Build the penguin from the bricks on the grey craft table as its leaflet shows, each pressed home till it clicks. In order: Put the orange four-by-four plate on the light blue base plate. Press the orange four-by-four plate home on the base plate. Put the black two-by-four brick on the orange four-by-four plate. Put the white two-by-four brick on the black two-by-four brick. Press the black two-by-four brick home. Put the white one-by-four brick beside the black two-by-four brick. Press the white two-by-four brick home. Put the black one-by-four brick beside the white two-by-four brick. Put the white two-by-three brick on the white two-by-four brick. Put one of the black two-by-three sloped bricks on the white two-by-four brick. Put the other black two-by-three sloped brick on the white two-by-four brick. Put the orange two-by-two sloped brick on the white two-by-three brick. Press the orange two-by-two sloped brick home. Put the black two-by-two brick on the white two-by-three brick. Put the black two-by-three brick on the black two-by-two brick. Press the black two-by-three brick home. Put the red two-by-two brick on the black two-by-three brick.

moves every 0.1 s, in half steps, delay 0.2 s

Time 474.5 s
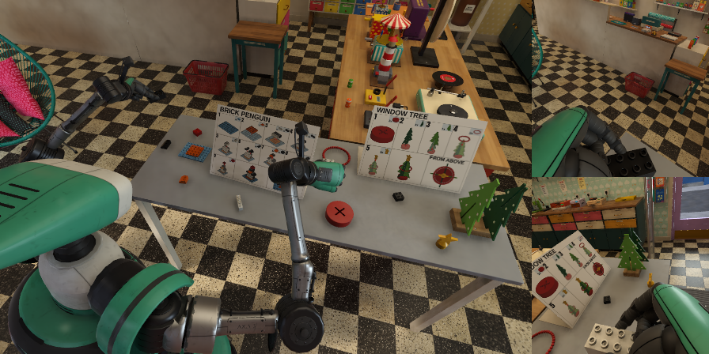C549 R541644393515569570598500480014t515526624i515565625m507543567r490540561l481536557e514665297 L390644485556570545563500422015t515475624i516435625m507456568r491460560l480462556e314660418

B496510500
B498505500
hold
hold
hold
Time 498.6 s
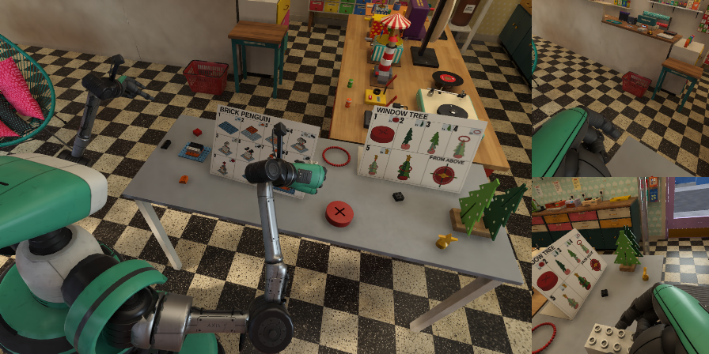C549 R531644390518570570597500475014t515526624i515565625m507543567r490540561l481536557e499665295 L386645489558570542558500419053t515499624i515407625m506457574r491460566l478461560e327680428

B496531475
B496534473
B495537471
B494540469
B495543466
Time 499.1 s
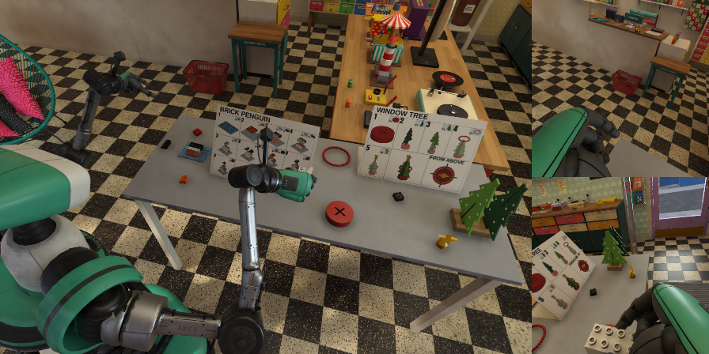C549 R522644382525570567594500465014t515526624i515565625m507543567r490540561l481536557e482665292 L388644495562570536550500413053t515499624i515407625m506457574r491460566l478461560e323680440

B495545464
B494547462
B494549461
B494552459
B494554457
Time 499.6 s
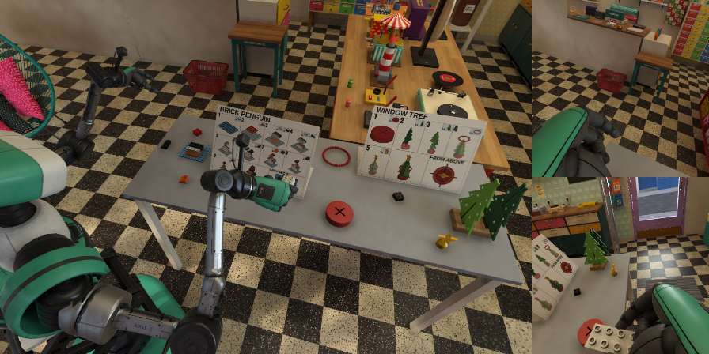C549 R510644375533570564589500455014t515526624i515565625m507543567r490540561l481536557e457665289 L390645503565570528539500408053t515499624i515407625m506457574r491460566l478461560e319680457

B494556455
B494558454
B493559453
B493560452
B493562451
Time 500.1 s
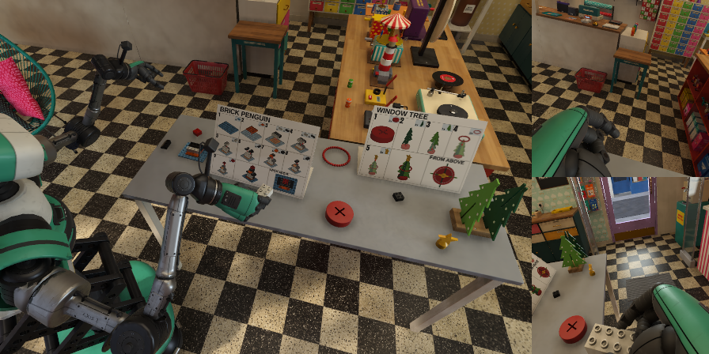C549 R493644367542569558581500441014t515526624i515565625m507543567r490540561l481536557e426665291 L395644512569570517524500403053t515499624i515407625m506457574r491460566l478461560e317680479

B493564449
B493564449
B493565448
B493566448
B493567447
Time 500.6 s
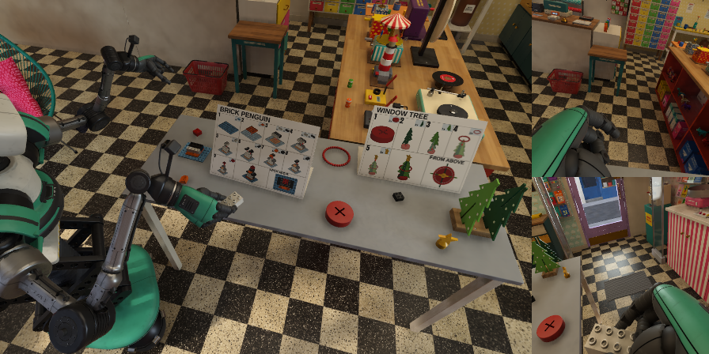C549 R471644361552569549569500427014t515526624i515565625m507543567r490540561l481536557e392665299 L402644522571570504506500400053t515499624i515407625m506457574r491460566l478461560e320680503

B493567447
B493567446
B493567447
B493567447
B493567447
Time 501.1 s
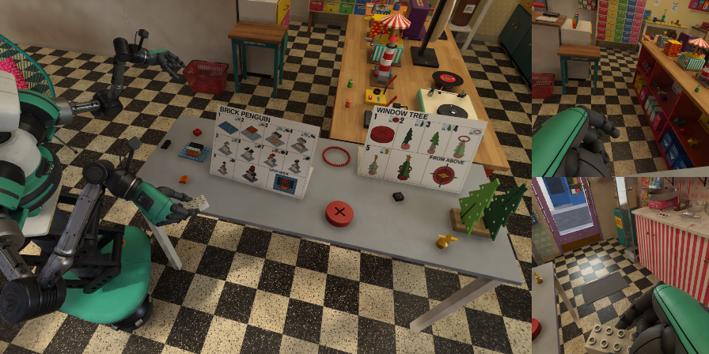C549 R446644359562569537551500414014t515526624i515565625m507543567r490540561l481536557e358665314 L412644531570570489485500401053t515499624i515407625m506457574r491460566l478461560e327680528

B493566447
B493566447
B493565448
B493564449
B493563450
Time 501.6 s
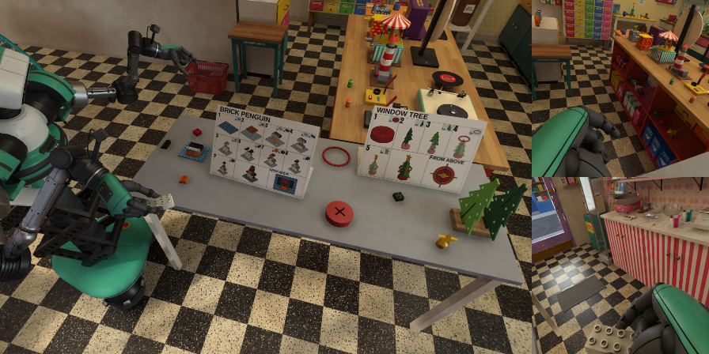C549 R426644362567569526536500407014t515526624i515565625m507543567r490540561l481536557e328665334 L422644537567570477468500405053t515499624i515407625m506457574r491460566l478461560e339680551

B494562451
B494561452
B493559453
B493557454
B494555456
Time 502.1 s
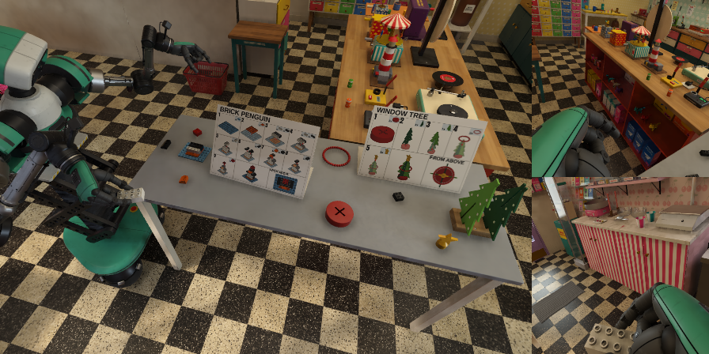C549 R404644370571570512517500401014t515526624i515565625m507543567r490540561l481536557e305665359 L435645542562570464450500414053t515499624i515407625m506457574r491460566l478461560e354680570

B494554457
B494552459
B494550461
B494547462
B495544464
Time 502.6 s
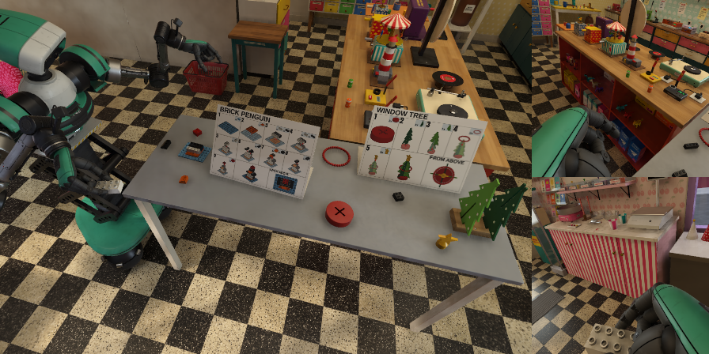C549 R389644377572569502503500400014t515526624i515565625m507543567r490540561l481536557e288665383 L444645544556570456438500421053t515499624i515407625m506457574r491460566l478461560e369680584

B495542466
B495540469
B495537471
B496534473
B496531475
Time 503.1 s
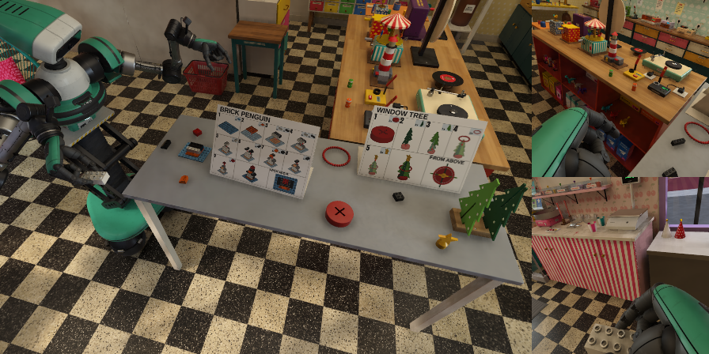C549 R376644387571570492489500401014t515526624i515565625m507543567r490540561l481536557e278665403 L453645544550570449428500430053t515499624i515407625m506457574r491460566l478461560e382680593

B496528478
B496525480
B497522482
B498519485
B498515488
